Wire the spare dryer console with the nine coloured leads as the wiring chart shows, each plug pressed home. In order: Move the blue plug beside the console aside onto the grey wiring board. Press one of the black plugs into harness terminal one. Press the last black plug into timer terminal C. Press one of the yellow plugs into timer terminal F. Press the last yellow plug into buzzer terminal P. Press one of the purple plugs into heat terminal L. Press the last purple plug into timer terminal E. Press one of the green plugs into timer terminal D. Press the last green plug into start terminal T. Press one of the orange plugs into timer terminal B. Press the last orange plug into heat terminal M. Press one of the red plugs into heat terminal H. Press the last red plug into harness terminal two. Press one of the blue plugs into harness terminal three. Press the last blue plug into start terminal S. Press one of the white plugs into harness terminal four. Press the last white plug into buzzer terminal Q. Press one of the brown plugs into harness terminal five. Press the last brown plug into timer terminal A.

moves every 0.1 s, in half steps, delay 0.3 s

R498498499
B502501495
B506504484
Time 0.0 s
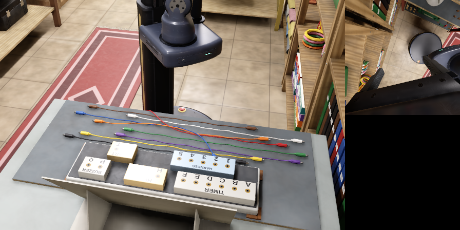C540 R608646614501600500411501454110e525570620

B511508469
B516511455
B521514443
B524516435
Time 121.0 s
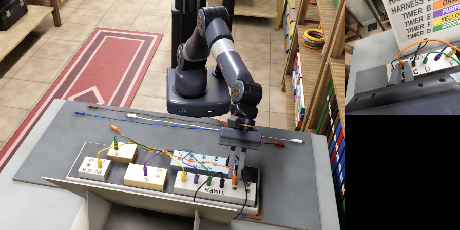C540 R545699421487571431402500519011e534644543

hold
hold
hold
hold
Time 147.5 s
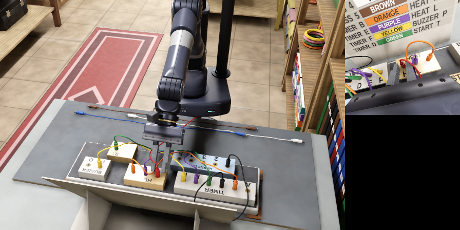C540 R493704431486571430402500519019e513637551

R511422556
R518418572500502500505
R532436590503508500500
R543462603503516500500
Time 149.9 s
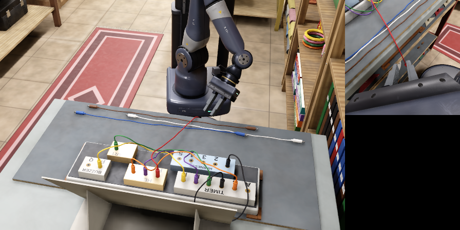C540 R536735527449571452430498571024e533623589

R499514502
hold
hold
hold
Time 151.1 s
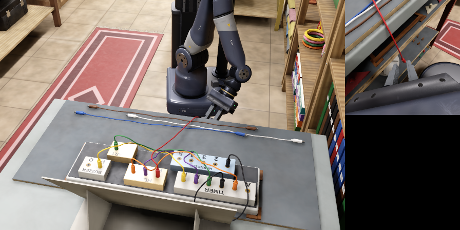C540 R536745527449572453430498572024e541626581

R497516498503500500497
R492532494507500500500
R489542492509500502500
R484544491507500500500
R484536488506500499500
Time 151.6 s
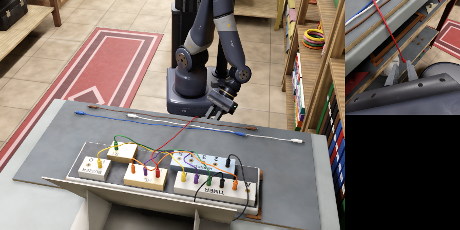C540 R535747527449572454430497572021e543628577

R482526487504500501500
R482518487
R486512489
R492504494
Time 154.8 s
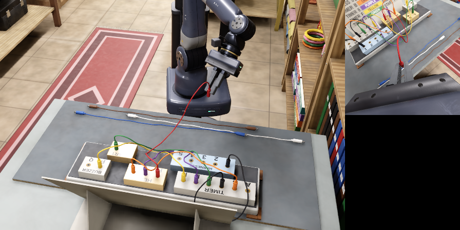C540 R532685497459574447417494556010e521621602

R501486376495474496500
R501492373495474496500
R499498372494472498500
R499520392494476498500
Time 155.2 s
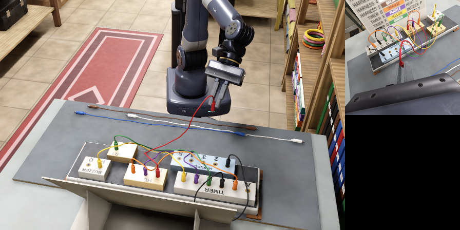C540 R533680470472573438408497539010e526623586

R501544416495480496500
R501566453497488498500
R499576484497494500500
R500568500
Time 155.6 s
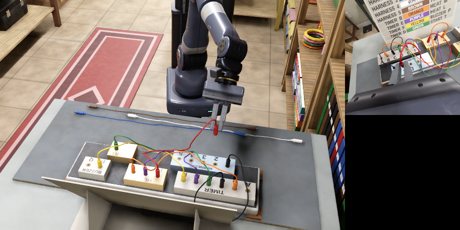C540 R534684446484572432402500522010e527628568

R500550503
R500526503
hold
R499500502
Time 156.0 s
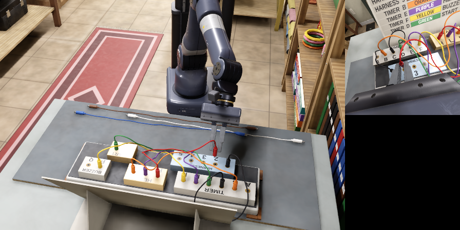C540 R533698443486571431402500519010e528630563

hold
hold
R499498502
hold
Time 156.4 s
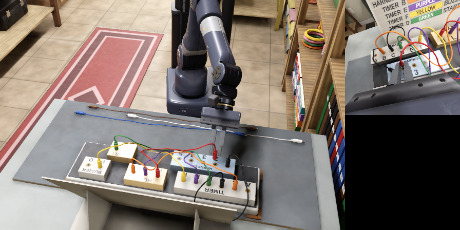C540 R534700443486571431402500520010e528631563

hold
hold
hold
R498498503
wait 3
R504508501
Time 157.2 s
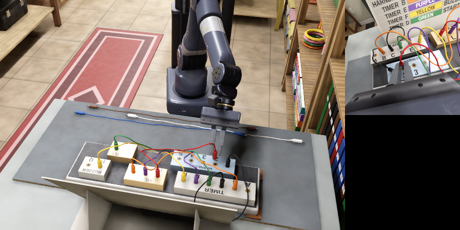C540 R533699444486571431402500520010e528631563

R507516500
R506520502
R502520504
R500522503
R498522503501498498500
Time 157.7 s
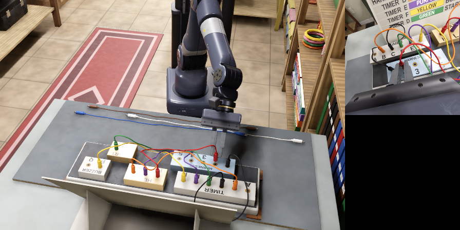C540 R535702444486571431402500520010e528631562

R498526503
R498528503
hold
hold
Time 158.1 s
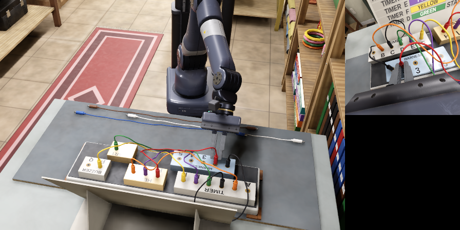C540 R535705444487569429402501518010e528631562

R499512502
R499504502
R499498502
R498494503
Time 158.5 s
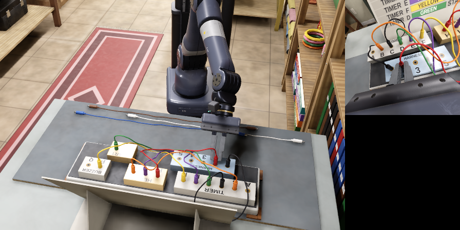C540 R535706444487570430402501519010e528631561

hold
hold
R499494504500502500510
R499494504500502500509
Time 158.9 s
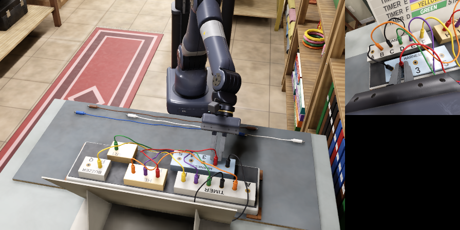C540 R535706443487571431402500519010e528632561

hold
hold
R500488510
R503470525
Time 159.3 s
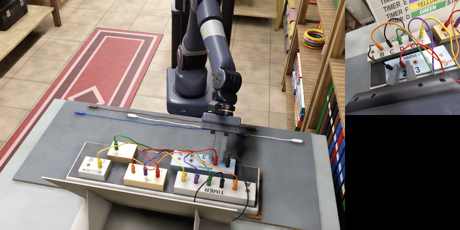C540 R535705444487571431402500519019e528631561

R507444543
R509420554
R507416560503506492503
R504436561512518481500
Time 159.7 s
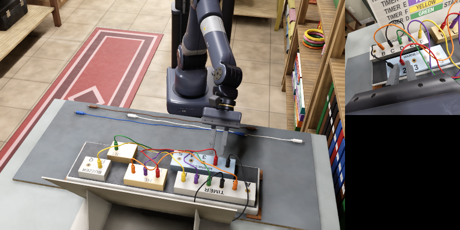C540 R536699449487571431402500519019e528628568

R501458558519526469500
R499480554523532463500
R496492552525536461500
R495494549523536460500
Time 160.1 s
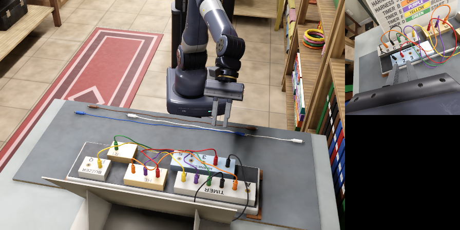C540 R537684462489578438406511531022e526624580

R497496550523534460500
R498496549525534461500
R501498548525534461500
R500500550523536460500
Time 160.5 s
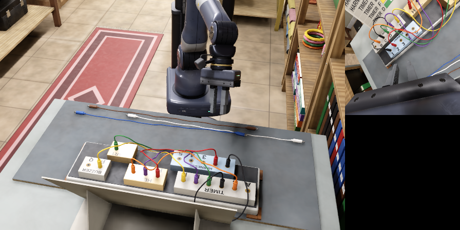C540 R536683473501589454424530558022e524623583

R500502550523536460500
R501502548525534461500
R502504547525534461500
R501506546522534461500
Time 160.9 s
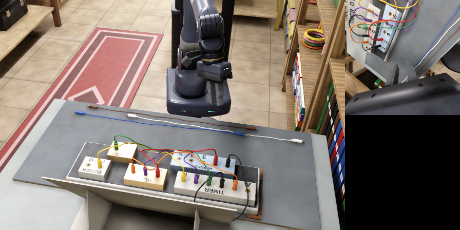C540 R537683484518593468453537581022e522623587

R505518539522534461500
R515536529523534460500
R524558515525534461500
R532582501525534461500
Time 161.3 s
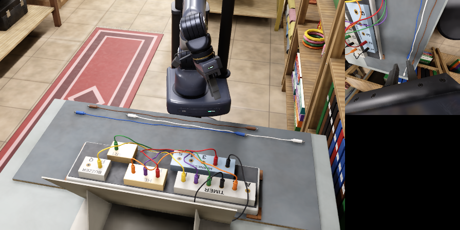C540 R537685494539589477487530595022e520622591

R535590494521530463500
R533584493517528468500
R525566494514522475500
R516546495510516483500
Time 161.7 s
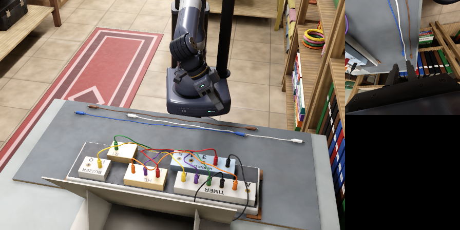C540 R544701495559578480518512598022e519623584

R510526497506510489500
hold
hold
hold
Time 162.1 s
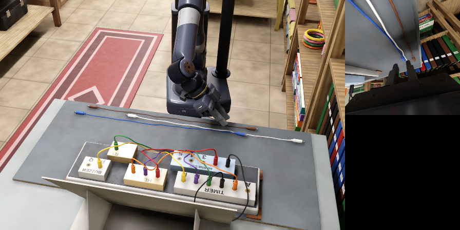C540 R548712494567571478532500595022e518625577

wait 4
R500500500
hold
hold
hold
R515506496
R530512490
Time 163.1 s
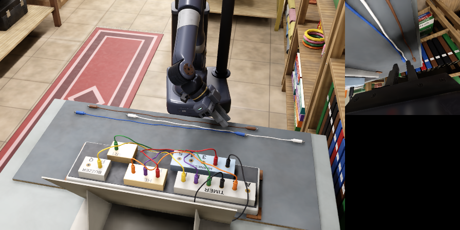C540 R548713493567571478532500595022e518625577

R538516489
R540518487
R533522490
R523522493
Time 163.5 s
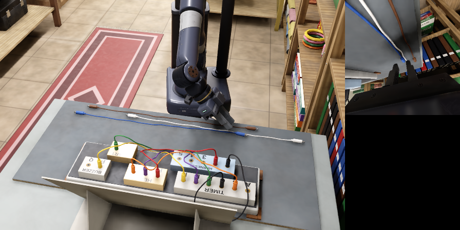C540 R554715492567571478532500595022e519626574

R515522496
R508518499
R503510500
hold
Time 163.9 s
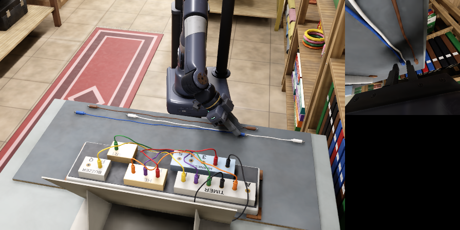C540 R560720490567571478532500595022e521627570

hold
R500502500500500500478
hold
hold
hold
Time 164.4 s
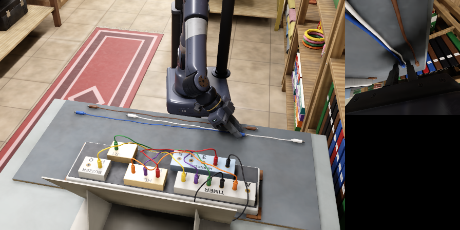C540 R560721489567570477532500595022e521628569

hold
hold
hold
R491480506502498501500
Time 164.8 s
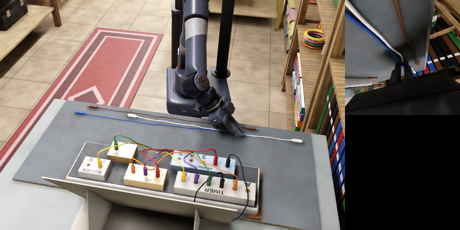C540 R560721489567570477532500595011e521628569

R480456503499496504500
R471440488491488516500
R468440476484476528500
R467442465481470536500
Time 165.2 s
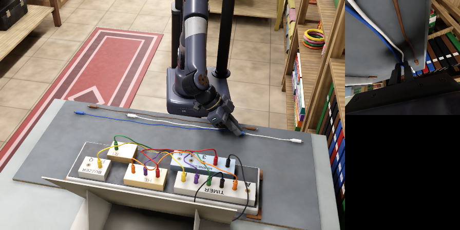C540 R558717490567571478531501595011e520627572

R466444459478466539500
R465444456475464539500
R464444455475466539500
R464444455477466540500
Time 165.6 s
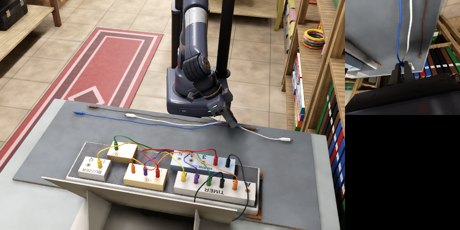C540 R551704482552583480507519598011e521626574

R465446456477466540500
R467456457478466539500
R467462457477466537500
R467472457475466539500
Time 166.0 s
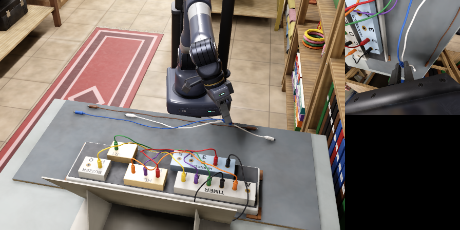C540 R544692472531592475473534590011e522627571

R469480459477464540500
R469484461477466540500
R467484460475466539500
R469484459475466539500
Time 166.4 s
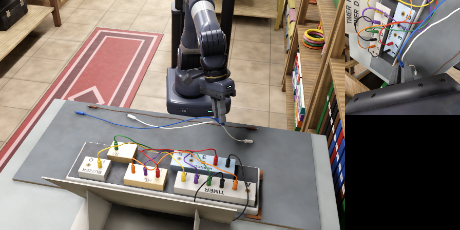C540 R537685463511593464440535572011e523628568

R470484460475466539500
R472484461477464540500
R472486461478466539500
R475506466480472533500
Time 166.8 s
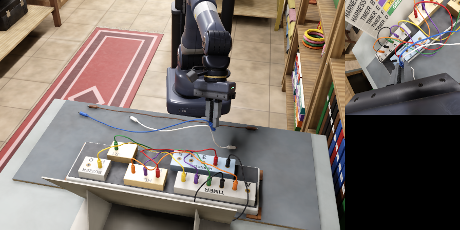C540 R530682453495586448415524547011e524628568

R481532476482476527500
R491558486487484518500
R498574496493492510500
R502566501496496505500
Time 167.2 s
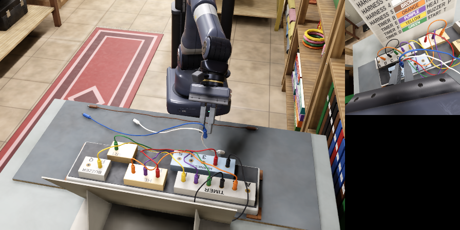C540 R525684446487574434403505524011e524628568

R500548503499496502500
R499526502
R499506502500500500500
hold
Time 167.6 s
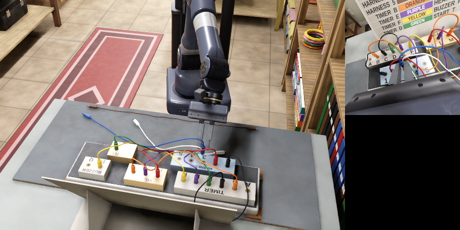C540 R525698445487571431402501519011e524629565

hold
hold
hold
hold
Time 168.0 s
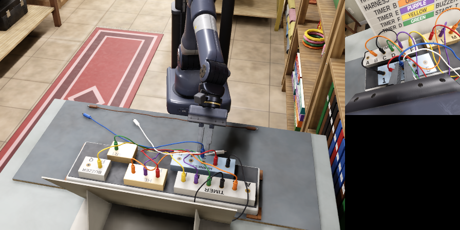C540 R525699445487571431402501519011e524629565

hold
hold
R503510500
R506518499
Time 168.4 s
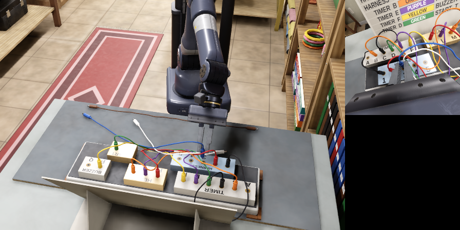C540 R525699445487571431402501519011e524629565

R504522501
R500520503
R499520502
R499524502
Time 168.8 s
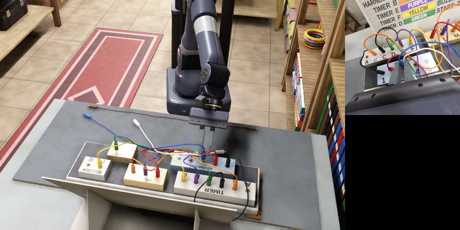C540 R526702445487571431402501519011e525630564

R499526502
R499530502
hold
hold
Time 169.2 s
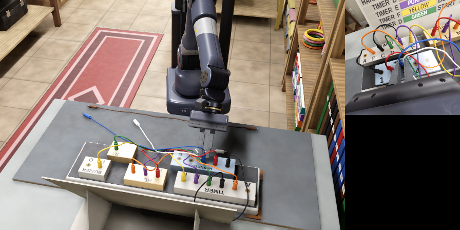C540 R526705445487570430402501519011e525630563

R499512502
R499506502
R499500502
R499496502
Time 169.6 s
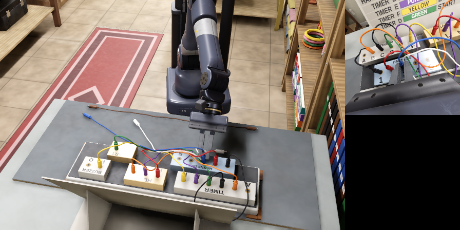C540 R526705445487570430402501519011e525630563

R499494502
hold
hold
hold
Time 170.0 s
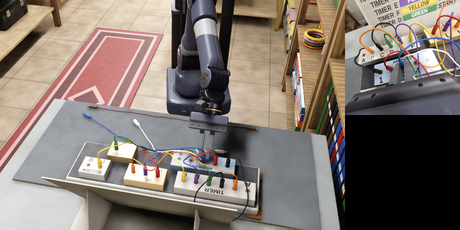C540 R526705445487571431402500519011e525631563

hold
hold
hold
hold
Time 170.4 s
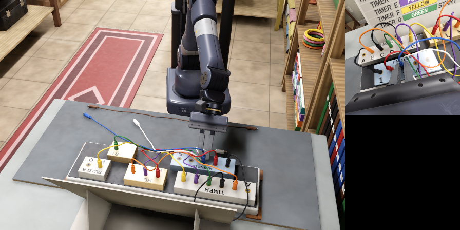C540 R526705445487572431402500519011e525630563

hold
hold
hold
hold
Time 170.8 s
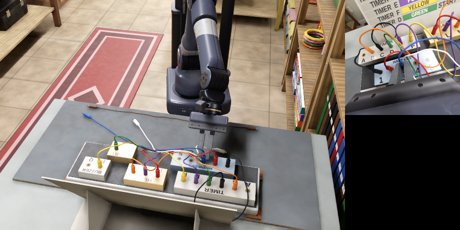C540 R526705445487572431402501519011e525630563

hold
hold
R500494503499500502510
R500494503499500502508
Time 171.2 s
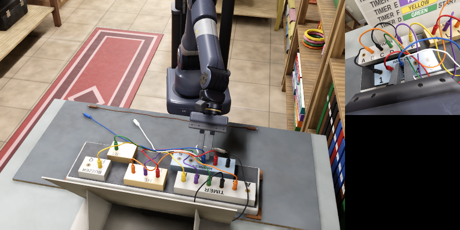C540 R526705445487572432402501519011e525630563

hold
R498502503
R498500506
R503482520
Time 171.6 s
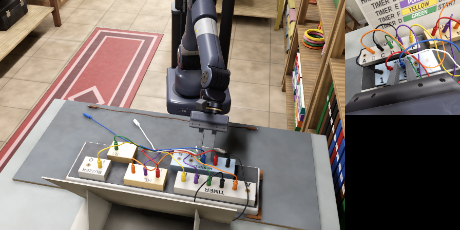C540 R526704445487571431402500519019e525630563

R505460536
R507432550
R501414558504498501503
R470424563518490506500
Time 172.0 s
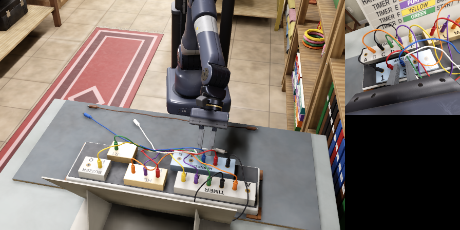C540 R526700449487571431402500519019e525628568

R435452559532482511500
R411474555541476516500
R397490553547474518500
R390496552548472519500
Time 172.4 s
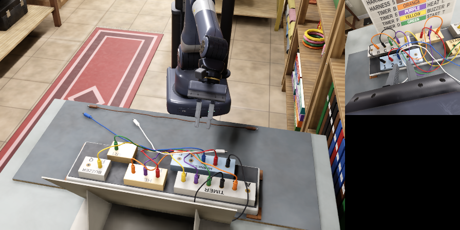C540 R520685462488578439401493512022e522624580

R390498552548472519500
R390498552550472520500
R387502553550472520500
R387504553550472520500
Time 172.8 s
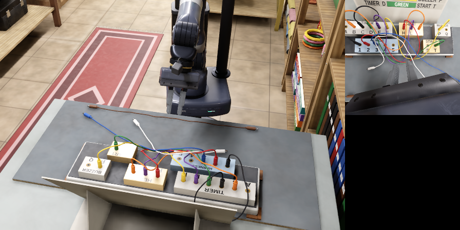C540 R498683473486593466403480486022e517625577

R387504553550472520500
R386504552550472520500
R386506552550472520500
R390518552548472519500
